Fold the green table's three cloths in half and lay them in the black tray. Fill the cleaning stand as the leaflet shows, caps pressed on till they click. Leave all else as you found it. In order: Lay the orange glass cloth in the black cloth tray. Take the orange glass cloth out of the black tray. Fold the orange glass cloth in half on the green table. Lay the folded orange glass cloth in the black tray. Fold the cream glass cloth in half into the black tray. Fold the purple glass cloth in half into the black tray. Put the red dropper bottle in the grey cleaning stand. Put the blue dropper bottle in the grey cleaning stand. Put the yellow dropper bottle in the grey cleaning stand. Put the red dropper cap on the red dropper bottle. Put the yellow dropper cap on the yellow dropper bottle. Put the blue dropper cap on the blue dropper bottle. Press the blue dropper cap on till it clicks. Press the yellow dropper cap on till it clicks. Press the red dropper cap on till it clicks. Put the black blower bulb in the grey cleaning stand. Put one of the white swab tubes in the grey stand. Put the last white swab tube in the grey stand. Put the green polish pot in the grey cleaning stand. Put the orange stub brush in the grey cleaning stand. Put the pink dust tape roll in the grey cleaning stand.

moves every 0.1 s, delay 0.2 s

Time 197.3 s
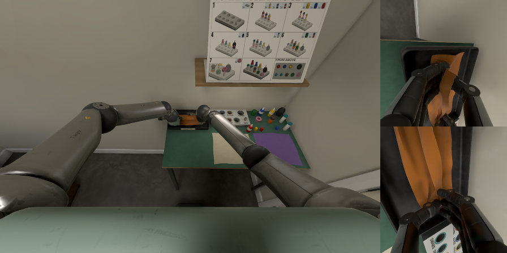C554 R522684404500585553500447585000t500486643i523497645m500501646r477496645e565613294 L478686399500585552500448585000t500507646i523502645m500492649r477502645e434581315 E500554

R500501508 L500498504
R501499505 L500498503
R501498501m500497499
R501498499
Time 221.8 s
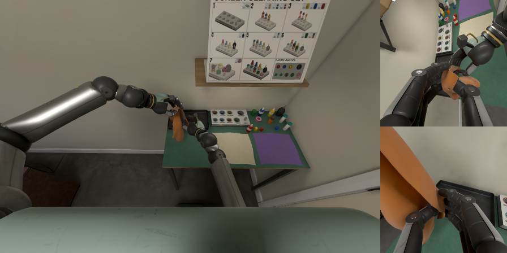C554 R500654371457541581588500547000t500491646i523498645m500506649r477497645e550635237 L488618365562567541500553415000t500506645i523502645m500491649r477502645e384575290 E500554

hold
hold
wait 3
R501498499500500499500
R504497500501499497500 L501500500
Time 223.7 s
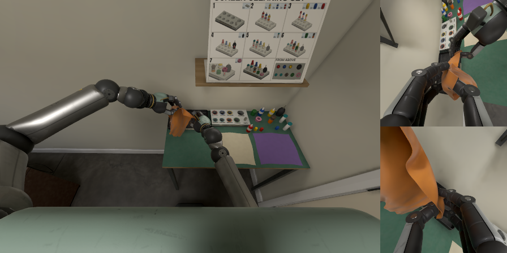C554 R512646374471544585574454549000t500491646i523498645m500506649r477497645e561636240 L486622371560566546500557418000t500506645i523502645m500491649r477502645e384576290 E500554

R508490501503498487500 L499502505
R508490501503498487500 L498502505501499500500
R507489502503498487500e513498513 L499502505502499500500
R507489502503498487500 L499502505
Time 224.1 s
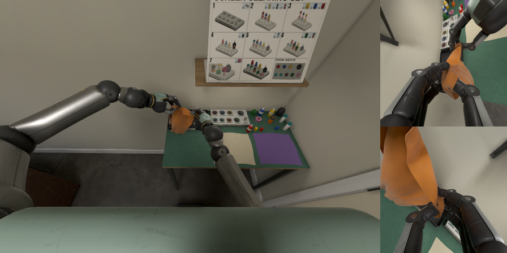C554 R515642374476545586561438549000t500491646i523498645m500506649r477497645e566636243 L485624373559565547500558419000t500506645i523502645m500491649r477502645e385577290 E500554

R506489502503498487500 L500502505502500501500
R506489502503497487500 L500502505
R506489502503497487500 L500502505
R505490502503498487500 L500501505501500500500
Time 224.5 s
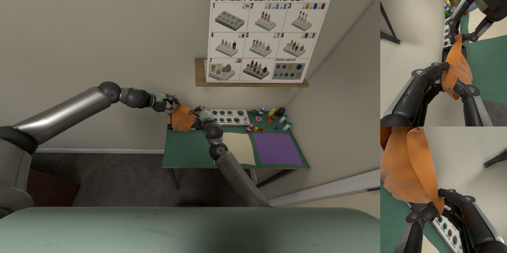C554 R518638376482545588546425548000t500491646i523498645m500507649r477497645e571635249 L484625376559565549500560420000t500506645i523502645m500491649r477502645e385578290 E500554

R504491503503498487500 L499501505502499500500
R505491504503498487500 L499502505502499501500
R505491505503498487500 L499502505
R504492507503498487500 L500502505502500500500
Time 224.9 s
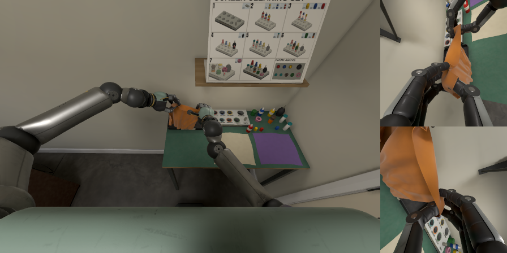C554 R520634377488544589528415546000t500492646i523498645m500507649r477497645e575633254 L483626379558564550500562421000t500506645i523502645m500491649r477502645e386579291 E500554

R503492508502497487500 L499502505
R502493508502497488500 L499501505
R503494508502498490500 L500500505501500501500
R502496506502499492500 L500500503502499501500
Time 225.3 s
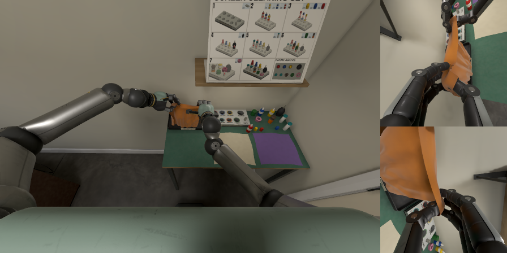C554 R521630381493542590508410543000t500492646i523498645m500507649r477497645e577631261 L483628382558563551500563422000t500506645i523502645m500491649r477502645e387579291 E500554

R502496503501499495500 L500500501
hold
R501498499501500499500
hold
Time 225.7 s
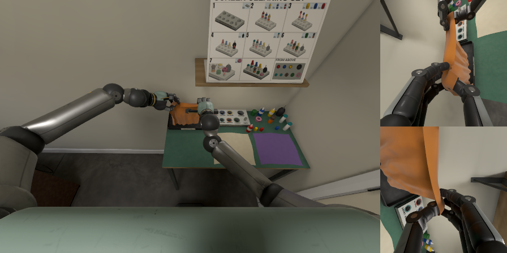C554 R521629383495541591498409541000t500492646i523498645m500507649r477497645e578629266 L483628383557563553500564423000t500506645i523502645m500491649r477502645e388580292 E500554

R502499500500500500500
hold
hold
R501499498
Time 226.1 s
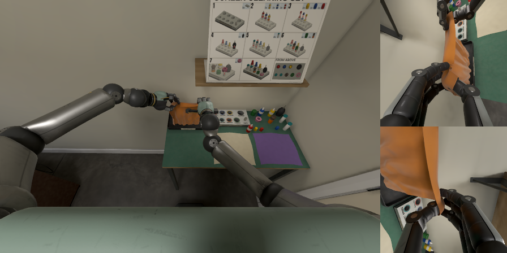C554 R522629384495541591498409541000t500492646i523498645m500507649r477497645e578629266 L483628383557563553500564423000t500506645i523502645m500491649r477502645e388580292 E500554

hold
hold
hold
hold
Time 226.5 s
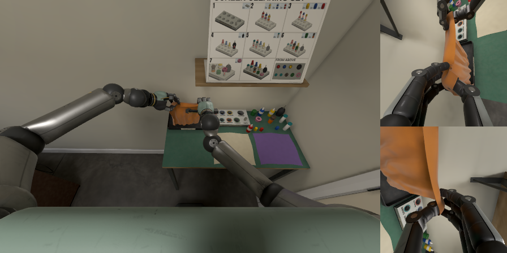C554 R521629384495541591498409541000t500492646i523498645m500507649r477497645e578629266 L483628383557563553500564423000t500506645i523502645m500491649r477502645e388580292 E500554

hold
hold
hold
hold
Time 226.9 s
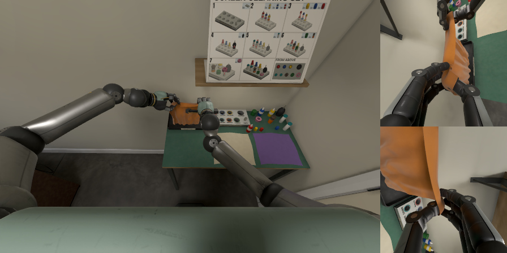C554 R521629384495541591498409541000t500492646i523498645m500507649r477497645e578629266 L483628383557563553500564423000t500506645i523502645m500491649r477502645e388580292 E500554

hold
hold
hold
R501500503 L500500503
R500501507 L500502508
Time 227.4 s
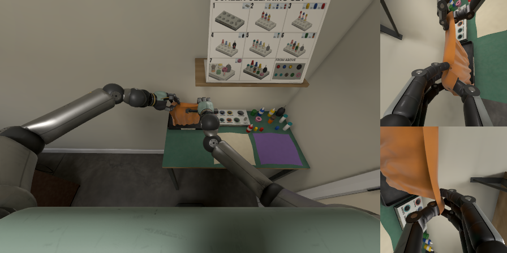C554 R521629384495541591498409541000t500492646i523498645m500507649r477497645e578629266 L483628383557563553500564423000t500506645i523502645m500491649r477502645e388580292 E500554

R500501511501501500500 L500504513
R500501513e497497510 L499505517501500500500e509499509
R500502514501500500500 L500505517
R500502515 L500505517
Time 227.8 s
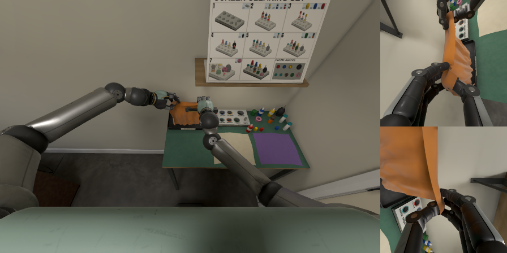C554 R521629387496540592498408540000t500492646i523498645m500507649r477497645e577629268 L482629387557563553500564423000t500506645i523502645m500491649r477502645e390580294 E500554

R500501514501500500500 L499505516
R500501513502501500500 L499505516501500500500
R499502514 L500505516
R499502515 L499505517
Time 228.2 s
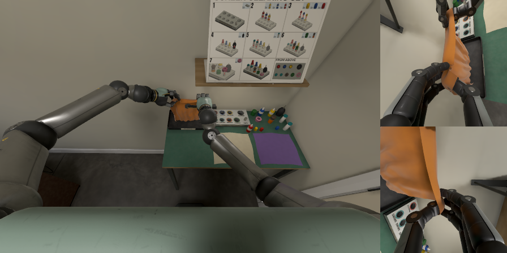C554 R521630394496539592498408539000t500492646i523498645m500507649r477497645e575627272 L482632395558562553500565424000t500506645i523502645m500491649r477502645e394580297 E500554

R500502515501500500500 L499505518
R500502514 L500506517501499501500
R500502514 L500506516
R500502514501501500500 L499505517501500500500
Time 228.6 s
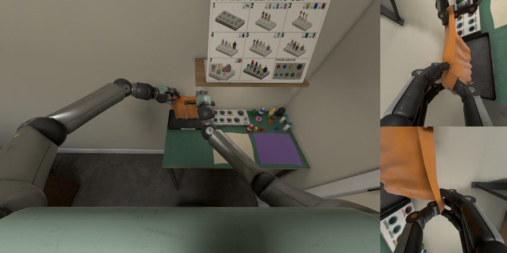C554 R520632401497537593498407537000t500492646i523498645m500507649r477497645e572626275 L482635403558562553500565424000t500506645i523502645m500491649r477502645e399581301 E500554

R499502514 L499505517
R499502513 L499505516501500500500
R500501513 L499504515
R500501511 L500504513501499501500
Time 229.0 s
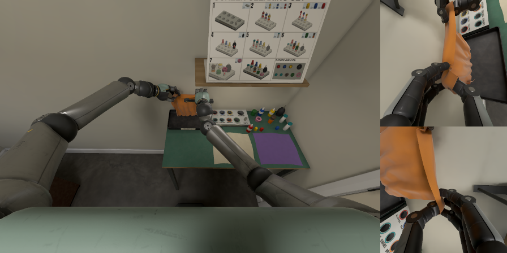C554 R519633408498537593499407536000t500492646i523498645m500507649r477497645e568624279 L481638411558561554500566425000t500506645i523502645m500491649r477502645e406581305 E500554

R500501507501501500500 L500502510
R501500504 L500501506
R501499502
L500499499
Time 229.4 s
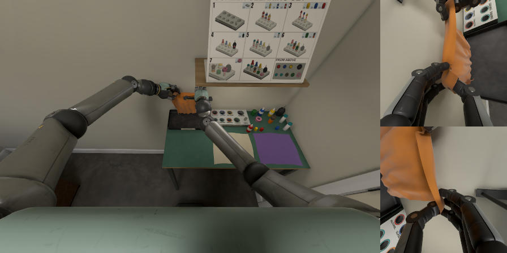C554 R519634413499536593499407536000t500492646i523499645m500507649r477497645e565622282 L481640417557561554500567425000t500506645i523502645m500491649r477502645e411581308 E500554

hold
hold
hold
hold
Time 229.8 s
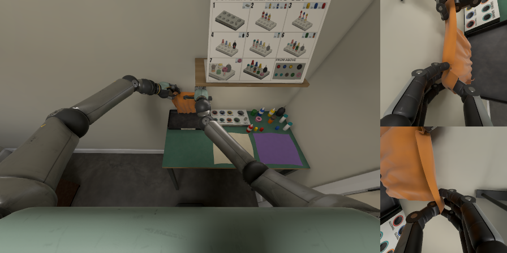C554 R519634414499536593499407536000t500492646i523499645m500507649r477497645e565622283 L481640418557561555500567425000t500506645i523502645m500491649r477502645e412581309 E500554

hold
hold
hold
hold
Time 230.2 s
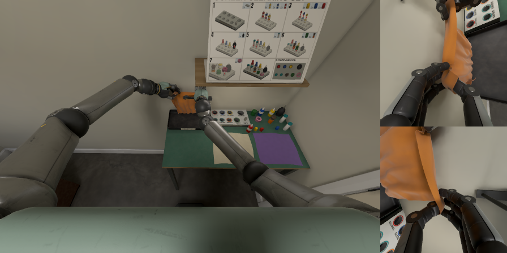C554 R519634414499536593499407536000t500492646i523499645m500507649r477497645e565622283 L481640418557561555500567425000t500506645i523502645m500491649r477502645e412581309 E500554

hold
hold
hold
R502503498 L502502496
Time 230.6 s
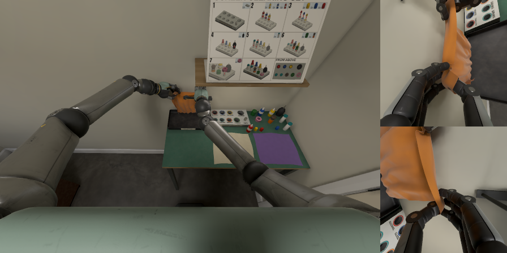C554 R519634414499536593499407536000t500492646i523499645m500507649r477497645e565622283 L481640418557561555500567425000t500506645i523502645m500491649r477502645e412581309 E500554

R504507497499500500500 L505505494
R505511495498500500500 L506508490
R505512493498500500500 L507508487e498504497
R505511489498500500500 L505508484499500499500
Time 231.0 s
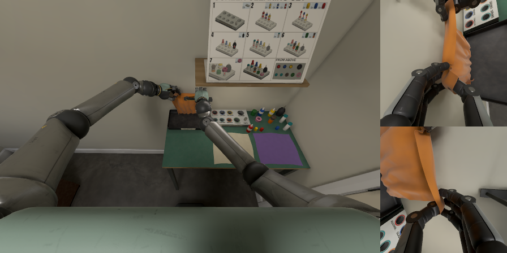C554 R520637413499537593499407537000t500492646i523499645m500507649r477497645e565622282 L482642416557561555500567425000t500506645i523502645m500491649r477502645e412582308 E500554

R505509485498500500500 L504507483
R504509483497499500500 L504508482499500500500
R503508484497499500500 L503508483498500500500
R503509485497499500500e507504494 L503508484
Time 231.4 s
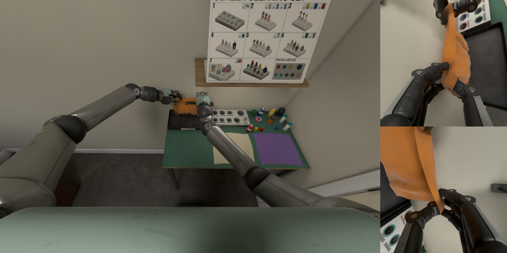C554 R522642409499540592499408540000t500492646i523498645m500507649r477497645e567624279 L484647410557562554500566425000t500506645i523502645m500491649r477502645e409584305 E500554

R503510486496499500500 L503509484498501500500
R503510486496499500500 L501511484
R502509486496500500500 L501510485498500500500
R502511486495500500500 L501511485498500500500
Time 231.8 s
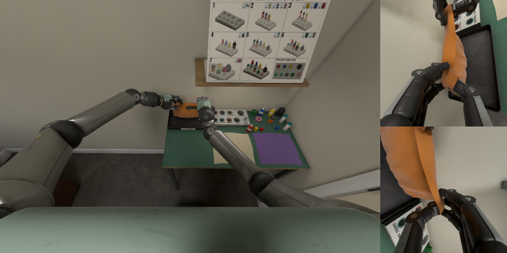C554 R522647402497545589498411545000t500492646i523498645m500507649r477497645e570626274 L485651404558563552500564423000t500506645i523502645m500491649r477502645e406587302 E500554

R502511487495500500500 L501511486498500500500
R502512488495500500500 L501512486498500500500
R501512488494500500500 L501512486498500500500
R501512488494500500500 L500512487498500500500
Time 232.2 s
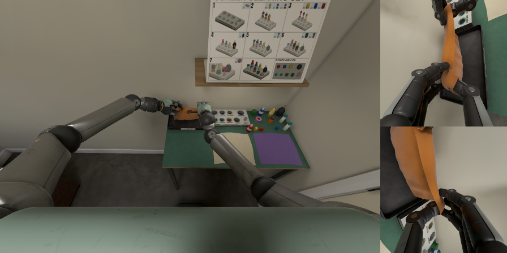C554 R523652397497551586498414551000t500492646i523498645m500507649r477497645e572628271 L485656398558565550500561421000t500506645i523502645m500491649r477502645e404590300 E500554

R501512488495500500500 L500513487498500500500
R501512488495500500500 L501513487498500500500e500502498
R501513488494500500500 L501513488498500501500
R501513489494500500500 L500512489498500501500
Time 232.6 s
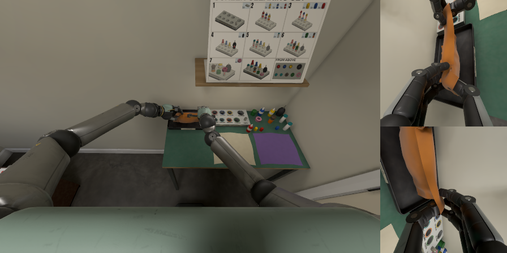C554 R523658392497558581498419558000t500492646i523498645m500507649r477497645e572629268 L485662392558566548500559419000t500506645i523502645m500491649r477502645e403592297 E500554

R501513490494500499500 L500513488498500500500
R500512491494500499500 L500513489498500500500
R500511491495500500500 L500511491498500500500
R501508494497500500500 L500508493
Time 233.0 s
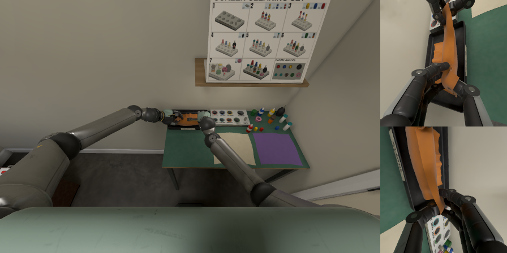C554 R523665388498566575498425566000t500492646i523498645m500507649r477497645e571630266 L485669387557568546500556417000t500506645i523502645m500491649r477502645e403594296 E500554

R501505496497500500500 L500505495499500500500
hold
L501499499
hold
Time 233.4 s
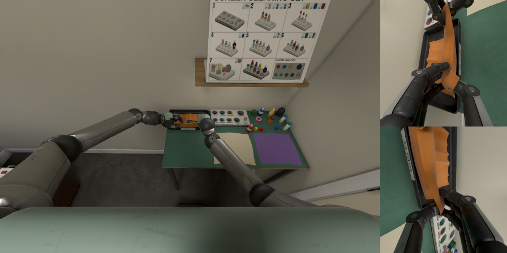C554 R523668386498570572498428570000t500492646i523498645m500507649r477497645e570630266 L485673385558569544500554416000t500506645i523502645m500491649r477502645e403596295 E500554

R501499498
hold
hold
R500499504499500500500 L500499503
R501499510497500500500 L500499507499500500500
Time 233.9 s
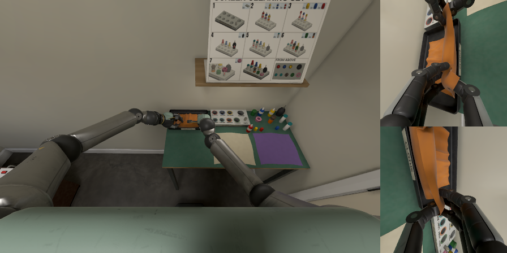C554 R523668385498570572498428570000t500492646i523498645m500507649r477497645e570630265 L485672385558569544500554416000t500506645i523502645m500491649r477502645e403596295 E500554

R501501514495500500500 L500500511497500500500
R501503516494500500500 L499502513497500501500
R501505515494500500500 L500503514498499501500
R501507514494500500500 L500506512498499501500
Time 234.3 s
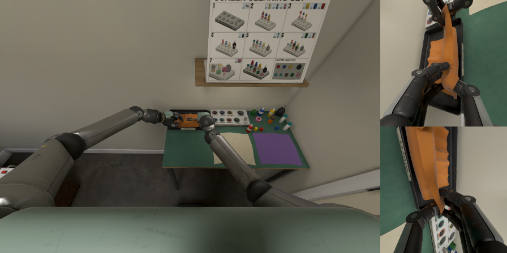C554 R523669390498573569497431573000t500492646i523498645m500507649r477497645e567629269 L485673388558570543500552415000t500506645i523502645m500491649r477502645e406595297 E500554

R501510513494500500500 L500508511498499501500
R501511513495500500500 L499508511498499501500
R501511514495500500500 L499509511498500501500
R501510514496500500500 L500509511498500502500
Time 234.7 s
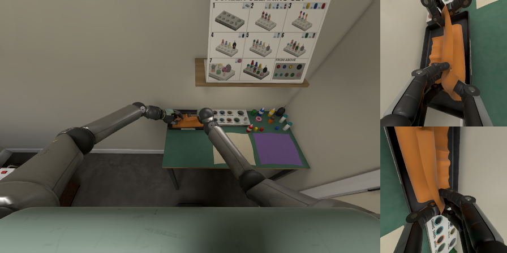C554 R523673396498579561497439579000t500492646i523498645m500507649r477497645e561625277 L485676394557572541500549413000t500506645i523502645m500491649r477502645e413594301 E500554

R502510513496500500500 L501508512
R501511512496500500500 L500508512499499501500
R501511513497500500500 L500508511498499501500
R501511512497500500500 L500509510498499502500e547492513
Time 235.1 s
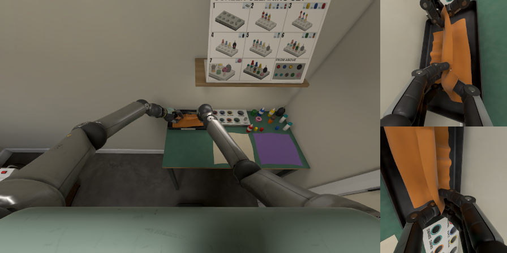C554 R523678402498583556497444583000t500492646i523498645m500507649r477497645e556620285 L485680400556574539499547412000t500506645i523502645m500491649r477502645e423593306 E500554

R502509511497500500500 L501512507498498502500e551494509
R502508509498500500500 L500505508e549497504
R502505507499500500500 L498497509e534502499
R501503504499500500500 L499497504500500501500e517507495
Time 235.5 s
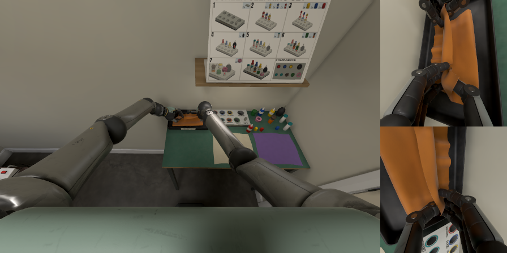C554 R523684408498586551497449586000t500492646i523498645m500507649r477497645e552612294 L485686404554576537500544410000t500506645i523502645m500491649r477502645e441591311 E500554

L500499498e507506496
hold
hold
hold
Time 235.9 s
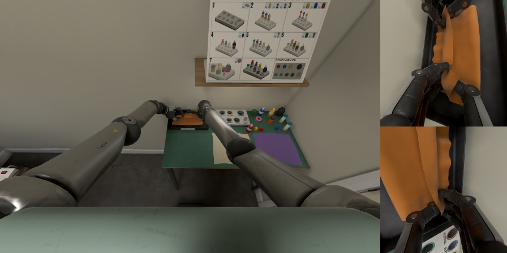C554 R523686411498587550497450587000t500492646i523498645m500507649r477497645e549606299 L485685408553576537500544410000t500506645i523502645m500491649r477502645e451592310 E500554

hold
hold
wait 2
R501498497
hold
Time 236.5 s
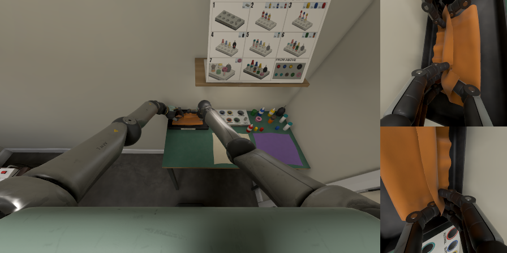C554 R523686411498587550497450587000t500492646i523498645m500507649r477497645e549607299 L485686408553576537500544410000t500506645i523502645m500491649r477502645e451592310 E500554

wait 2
Rt500506497i500501500m500492496r500502500 Lt500495497i500498500m500509496r500498500
Rt500499498i500508501m500500497r500510501 Lt500503499i500491501m500502497r500491501
Rt500492499i500516501m500508497r500517501 Lt500511500i500483502m500494498r500483502
Rt500489500i500517501m500509498r500517502 Lt500513500i500483502m500492498r500483502
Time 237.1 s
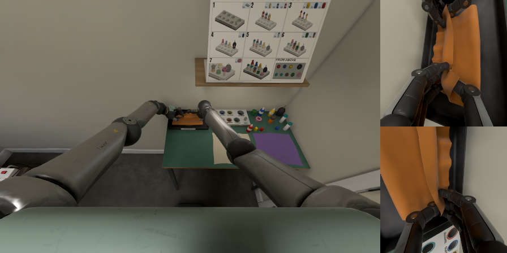C554 R523686411498587550497450587000t500492645i523499645m500507649r477497645e549607298 L485686408553576537500544410000t500506645i523501645m500491649r477501645e451592310 E500554

Rt500489501m500509499r500513501 Lt500512500i500488501m500492499r500488501
Rt500494501 Lt500506500
R500498498t500498500i500502500m500502500 Lm500498500
hold
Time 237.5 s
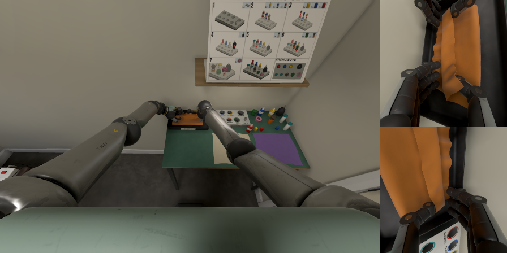C554 R523686411498587550497450587016t500482645i523516646m500516647r477515647e549607298 L485686408553576537500544410016t500517645i523484647m500484647r477485647e451592310 E500554

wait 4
R501498499501500500500 L500497496501500500500
R501498501502500500500 L500497497503500500500
R501498503503500500500 L499497499505500500500e499500500
R501497505504500500500 L499496500507500500500e499500500
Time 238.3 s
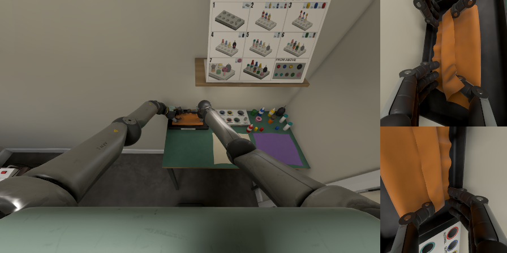C554 R523686411498586550497449586017t500482645i523517646m500517647r477517647e549607298 L485686408553576537500544410018t500519645i523483647m500483647r477483647e451592310 E500554

R501497505505500500500 L499497500508500500500e492501499
R501497505505500500500 L499497501507500500500e485502499
R501498504505500500500 L498496502507500501500
R501497505505500500500 L498496503508500501500
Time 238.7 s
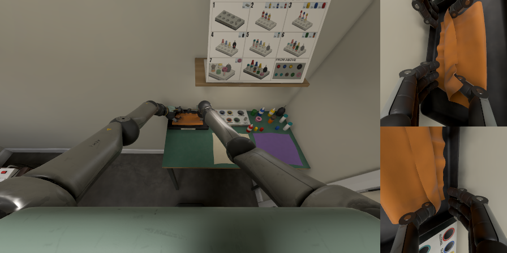C554 R523685414498583555497445583017t500482645i523517646m500517647r477517647e549606299 L484686410553572544500552415018t500519645i523483647m500483647r477483647e448592310 E500554

R502496505505500500500 L499496504508499500500
R502495504505500500500 L499497504508499501500
R502496501504500500500 L497498505507499501500
R502495499503500501500 L497496506507499500500e521509495
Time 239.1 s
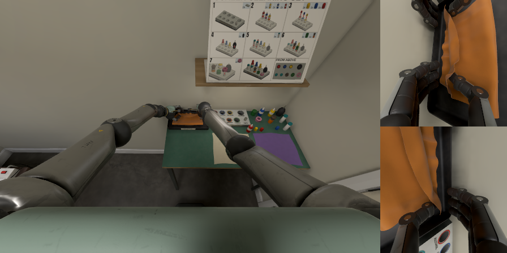C554 R523685417498579561497439579017t500482645i523517646m500517647r477517647e549604300 L484685413552567552500561421018t500519645i523483647m500483647r477483647e442594309 E500554

R502493498503500501500 L501492504507500500500e508506496
R502492498502500500500 L500489502506500500500e492499500
R500491498 L498489500504499500500e481494504
R500490498502500500500 L497488498503499500500e475490505
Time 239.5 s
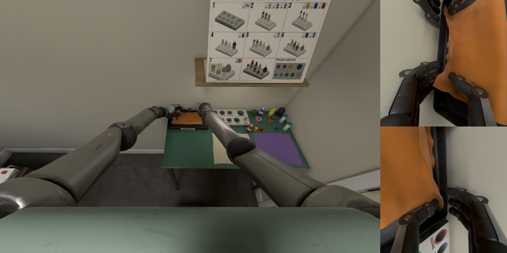C554 R524683418498576565498435576017t500482645i523517646m500517647r477517647e549607299 L483684417551562559500569428018t500519645i523483647m500483647r477485646e446596308 E500554

R501492497 L498488497e481491503
R502493497 L499489497501500501500
L500493497
R501498498
